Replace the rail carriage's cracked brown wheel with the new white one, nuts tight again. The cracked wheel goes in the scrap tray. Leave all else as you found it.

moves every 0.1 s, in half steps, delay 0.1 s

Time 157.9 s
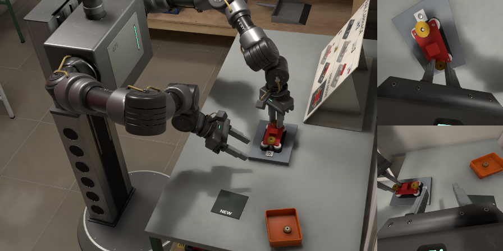C543 R513787530579559486483500401060e451706489 L540802572500600500458500591025e506710623

L500500500500530500500
hold
hold
L500500500500454500510
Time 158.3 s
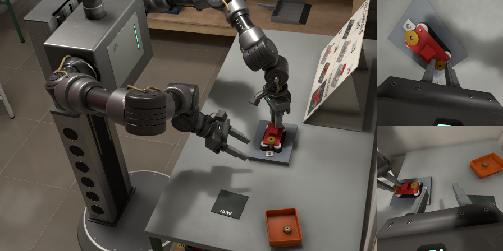C543 R513787530579559486483500401060e451706489 L540802572500600500470500595025e506709623

L500500500500408500506
L500500500500384500500
L500500500500384500500
L500500500500384500500
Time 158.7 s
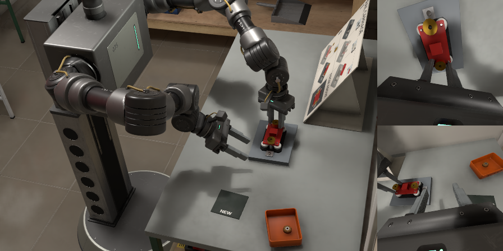C543 R513787530579559486483500401060e451706489 L540802572500600500416500554031e508713623

L500500500499382501500
L499500501499380501500
L499500501500382500500e503512500
L500500500501384501500e497506494
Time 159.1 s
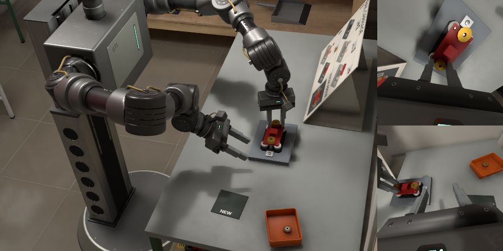C543 R513787530579559486483500401060e451706489 L539802572500600499403500474031e509718624

L500500500500384500500e497502494
L499500499500382500500e500502500
L500500500500382500500e499498499
L501500501500382500500e499498499
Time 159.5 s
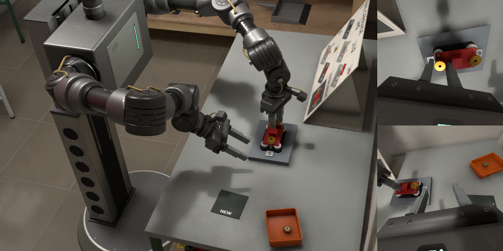C543 R513787530579559486483500401060e451706489 L539802572500600500453500412031e509718624

L500500500500382500500e500500500
L497500500500382500500e500500500
L499500501499384501500e501500501
L501500501499382501500e500498500
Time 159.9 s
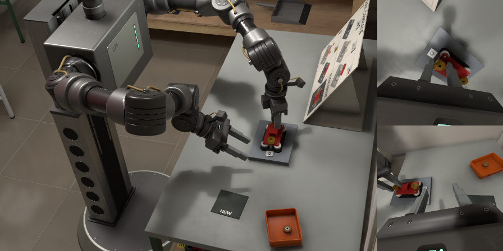C543 R513787530579559486483500401060e451706489 L539802572500600500532500405031e509718624

L500498500500382500500e500500500
L500498500500384500500e499498499
L499500499500382500500e499500499
L500500500500382500500e499500499
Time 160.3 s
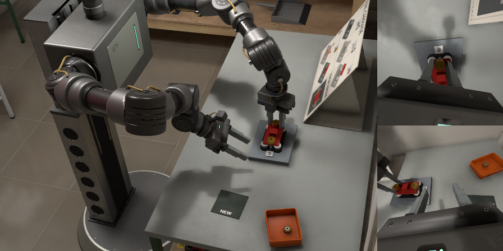C543 R513787530579559486483500401060e451706489 L540802572501600500591499459031e509718624

L500500500499382501500e501500501
L499500501499382501500e501500501
L499500501499382501500e501500501
L500500500500382500500e499500499
